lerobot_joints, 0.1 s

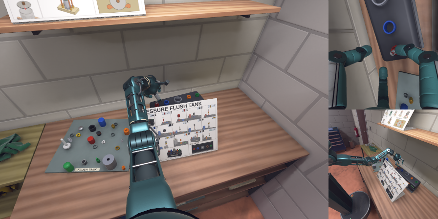R joints -14 56 55 -48 -61 -130, 772 45 216, 41 -24 -88, -75 46 -47, 50, tips 0 -33 153, 29 17 153, -29 17 153. Torso joints 683. Base. Camera 112 0 751, 71 0 -70, 0 -100 0
{"j1.pos": -13.7, "j2.pos": 56.1, "j3.pos": 54.5, "j4.pos": -48.3, "j5.pos": -60.8, "j6.pos": -130.5, "grip.pos": 34, "thumb_x.pos": 0.0, "thumb_y.pos": -32.6, "thumb_z.pos": 152.7, "index_x.pos": 28.8, "index_y.pos": 16.6, "index_z.pos": 152.7, "middle_x.pos": -28.9, "middle_y.pos": 16.7, "middle_z.pos": 152.9, "t1.pos": 682.9, "forward.pos": 0.0, "left.pos": 0.0, "turn_left.pos": 0.0}

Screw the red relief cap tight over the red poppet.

{"j1.pos": -13.7, "j2.pos": 56.6, "j3.pos": 56.1, "j4.pos": -46.2, "j5.pos": -62.9, "j6.pos": -125.2, "grip.pos": 34, "thumb_x.pos": 0.0, "thumb_y.pos": -32.7, "thumb_z.pos": 152.6, "index_x.pos": 28.7, "index_y.pos": 16.9, "index_z.pos": 152.7, "middle_x.pos": -29.0, "middle_y.pos": 16.9, "middle_z.pos": 152.9, "t1.pos": 682.8, "forward.pos": 0.0, "left.pos": 0.0, "turn_left.pos": 0.0}
